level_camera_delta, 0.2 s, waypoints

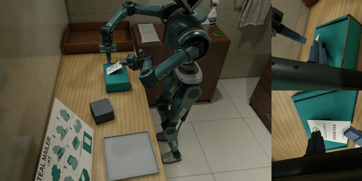R -169 845 1266, 4 98 -21, 98 0 19, 0. L -86 855 1265, -84 36 41, 43 90 8, 0. Base. Camera 986, 1 66 75, 100 -1 0

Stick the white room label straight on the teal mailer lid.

R499514486500501500505 L503510501500500500502 B500500500
